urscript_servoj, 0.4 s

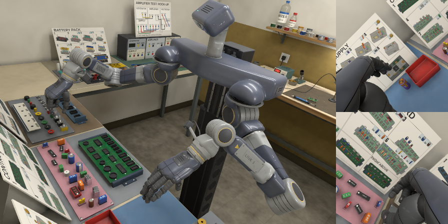R joints 63 71 -59 97 60 -87 16, 529 -322 186, -1 0 -100, 100 9 -1, 14, tips 15 26 124, 15 67 125, 6 43 74, -10 40 66, -22 39 60. L joints 73 62 -64 128 56 -84 27, 441 235 191, 19 -4 -98, -96 20 -20, 96, tips 15 12 123, 21 -106 124, 4 -106 125, -13 -107 122, -28 -104 102. Torso joints 561. Base. Camera 832 599 741, -62 -62 -48, -75 64 14
servoj([1.0915, 1.2313, -1.0253, 1.6958, 1.0535, -1.5140, 0.2752]) # right
rq_move(218) # right
set_thumb([0.015, 0.026, 0.124]) # right
set_index([0.015, 0.067, 0.125]) # right
set_middle([0.006, 0.043, 0.074]) # right
set_ring([-0.010, 0.040, 0.066]) # right
set_little([-0.022, 0.039, 0.060]) # right
servoj([1.2817, 1.0841, -1.1252, 2.2384, 0.9763, -1.4585, 0.4679]) # left
rq_move(0) # left
set_thumb([0.015, 0.012, 0.123]) # left
set_index([0.021, -0.106, 0.124]) # left
set_middle([0.004, -0.106, 0.125]) # left
set_ring([-0.013, -0.107, 0.122]) # left
set_little([-0.028, -0.104, 0.102]) # left
set_torso([0.561])
set_base([0.000, 0.000, 0.0000])

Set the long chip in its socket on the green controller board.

servoj([0.9938, 1.0774, -1.1666, 1.5573, 0.8704, -1.2882, 0.2609]) # right
rq_move(255) # right
set_thumb([0.014, 0.028, 0.125]) # right
set_index([0.015, 0.065, 0.126]) # right
set_middle([0.006, 0.044, 0.074]) # right
set_little([-0.021, 0.039, 0.060]) # right
servoj([1.2812, 1.0867, -1.1217, 2.2393, 0.9802, -1.4606, 0.4694]) # left
set_torso([0.560])
set_base([0.000, 0.000, 0.0002])
